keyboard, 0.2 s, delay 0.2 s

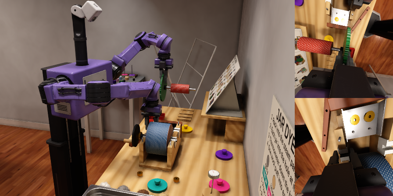R 21 579 1241, 0 100 1, 96 0 -27, 37. L 90 379 1422, 0 100 0, -96 0 27, 12. Base. Camera 695, 0 32 95, 100 0 0

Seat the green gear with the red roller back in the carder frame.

R> a16 r35 s33 e4 L> a28 f20 s24 l1 x12
